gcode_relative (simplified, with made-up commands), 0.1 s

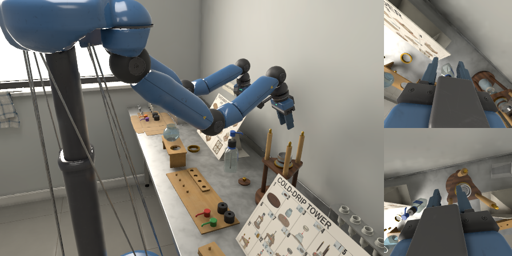R 719 -90 360, 37 1 -93, 0 -100 -1, 41. L 715 273 316, 19 9 -98, 48 -88 1, 48. Base. Camera -6 -1047 824, 28 87 -40, 95 -30 1

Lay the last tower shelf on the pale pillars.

M100 (base) -0.8 17.4 0.0
